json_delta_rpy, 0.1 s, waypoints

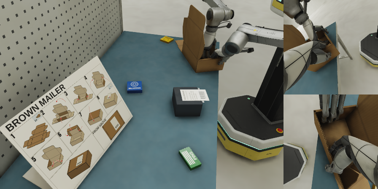R 511 -33 881, -47 -29 -84, 71 44 -55, 43, tips 14 19 133, 24 78 134, 6 80 133, -11 83 131. L 562 156 891, 0 0 -100, 12 99 0, 4, tips 26 -85 118, 30 -106 132, 6 -104 141, -18 -102 134. Base. Camera 1214 1033 1540, -19 -75 -63, -97 24 0

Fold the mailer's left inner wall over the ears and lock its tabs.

{"right": {"position": {"x": -0.3, "y": -1.0, "z": -8.7}, "rotation": {"roll": -0.6, "pitch": 1.4, "yaw": -0.1}, "grip": 0.02, "thumb": {"thumb_x": 2.8, "thumb_y": 29.2, "thumb_z": -6.4}, "index": {"index_x": -1.0, "index_y": -17.5, "index_z": -3.0}, "middle": {"middle_x": -0.1, "middle_y": -9.3, "middle_z": -0.2}, "ring": {"ring_x": 0.0, "ring_y": -4.1, "ring_z": 0.0}}, "left": {"position": {"x": 0.9, "y": 3.1, "z": -8.6}, "rotation": {"roll": 1.4, "pitch": -0.2, "yaw": 0.5}, "grip": 0.00, "thumb": {"thumb_x": 2.0, "thumb_y": -8.9, "thumb_z": -7.8}, "index": {"index_x": -1.3, "index_y": 9.2, "index_z": 1.5}, "middle": {"middle_x": 0.2, "middle_y": 9.0, "middle_z": 0.1}, "ring": {"ring_x": 1.1, "ring_y": 8.3, "ring_z": 0.8}}, "base": {"forward": -0.4, "left": -0.5, "turn_left": 0.0}}
